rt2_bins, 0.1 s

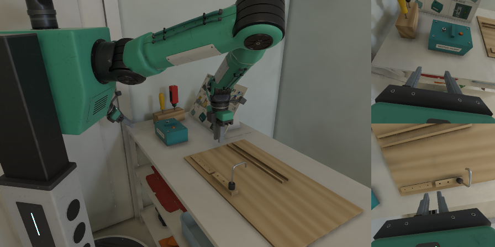R 217 -516 175, 0 1 -100, -79 -62 0, 21. L 453 -41 109, 43 -54 -72, -78 -62 0, 60. Base. Camera -644 -571 610, 90 19 -40, 20 -98 -3

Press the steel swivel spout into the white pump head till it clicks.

0 109 117 124 128 128 128 207 128 128 128 128 128 128 117 128 128 128
